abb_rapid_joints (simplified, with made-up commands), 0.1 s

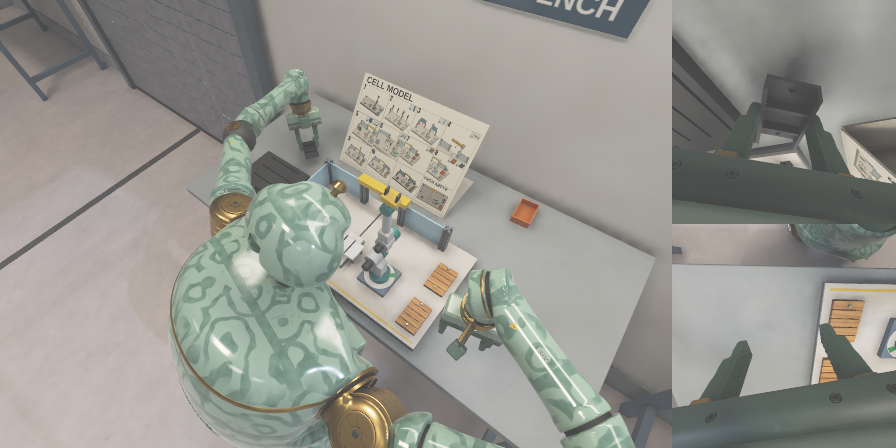R joints 131 57 -101 136 -104 107 13, 369 -211 154, -1 1 -100, -49 87 1, 72. L joints 85 69 -68 50 142 -127 -84, 476 585 34, -11 -32 -94, 94 -34 0, 47. Torso joints 219. Base. Camera 62 -290 909, 28 50 -82, 82 -56 -7
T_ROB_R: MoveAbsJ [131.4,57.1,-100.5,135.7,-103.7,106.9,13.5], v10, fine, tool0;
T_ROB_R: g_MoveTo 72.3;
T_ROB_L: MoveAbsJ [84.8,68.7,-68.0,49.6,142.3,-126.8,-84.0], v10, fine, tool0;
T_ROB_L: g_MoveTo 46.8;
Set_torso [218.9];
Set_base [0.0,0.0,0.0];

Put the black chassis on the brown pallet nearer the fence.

T_ROB_R: MoveAbsJ [131.4,57.1,-100.6,135.7,-103.7,106.9,13.5], v20, fine, tool0;
T_ROB_L: MoveAbsJ [93.1,69.6,-69.1,51.7,149.9,-139.3,-72.2], v400, fine, tool0;
T_ROB_L: g_MoveTo 36.2;
Set_base [-0.1,-0.1,0.0];
